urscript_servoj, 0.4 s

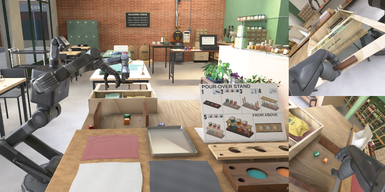R joints 121 53 -79 102 -94 85 -142, 535 -223 1052, 0 1 -100, 98 21 0, 36, tips 15 21 124, 21 72 125, 4 72 125, -13 73 122, -28 75 109. L joints 115 73 -95 64 127 -98 -83, 464 496 929, -1 0 -100, -18 98 0, 12, tips 12 -32 124, 23 -58 125, 5 -58 125, -10 -43 56, -22 -41 51. Torso joints 173. Base. Camera 899 -1699 1391, -11 96 -26, 99 11 0
servoj([2.1063, 0.9284, -1.3787, 1.7814, -1.6490, 1.4765, -2.4755]) # right
rq_move(158) # right
set_thumb([0.015, 0.021, 0.124]) # right
set_index([0.021, 0.072, 0.125]) # right
set_middle([0.004, 0.072, 0.125]) # right
set_ring([-0.013, 0.073, 0.122]) # right
set_little([-0.028, 0.075, 0.109]) # right
servoj([2.0085, 1.2819, -1.6498, 1.1208, 2.2121, -1.7170, -1.4445]) # left
rq_move(224) # left
set_thumb([0.012, -0.032, 0.124]) # left
set_index([0.023, -0.058, 0.125]) # left
set_middle([0.005, -0.058, 0.125]) # left
set_ring([-0.010, -0.043, 0.056]) # left
set_little([-0.022, -0.041, 0.051]) # left
set_torso([0.173])
set_base([0.000, 0.000, 0.0000])

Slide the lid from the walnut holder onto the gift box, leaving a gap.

set_index([0.021, 0.073, 0.125]) # right
set_middle([0.004, 0.073, 0.125]) # right
set_little([-0.027, 0.075, 0.109]) # right
servoj([2.0063, 1.2802, -1.6451, 1.1406, 2.2127, -1.7064, -1.4273]) # left
rq_move(255) # left
set_thumb([0.017, -0.071, 0.104]) # left
set_index([0.020, -0.040, 0.117]) # left
set_middle([0.005, -0.039, 0.114]) # left
set_ring([-0.010, -0.044, 0.055]) # left
set_little([-0.021, -0.041, 0.051]) # left
